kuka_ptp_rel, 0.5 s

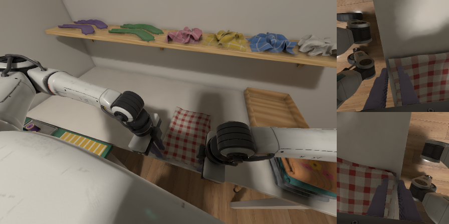R joints 89 21 -103 125 -103 77 8, 308 -33 813, 6 5 -100, -99 -12 -7, 21. L joints 84 58 -100 142 -105 68 2, 290 134 827, 5 -26 -97, 99 13 2, 21. Torso joints 314. Base. Head 24 49. Camera 141 31 1280, 60 26 -76, 41 -91 0

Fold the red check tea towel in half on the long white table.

R: PTP_REL {A1 -2.11, A2 -1.25, A3 -1.97, A4 -1.53, A5 -2.95, A6 -0.97, A7 0.29}
L: PTP_REL {A1 -1.03, A2 1.54, A3 -0.12, A4 -1.75, A5 2.17, A6 -2.26, A7 -4.16}
L: GRIP(18.0)
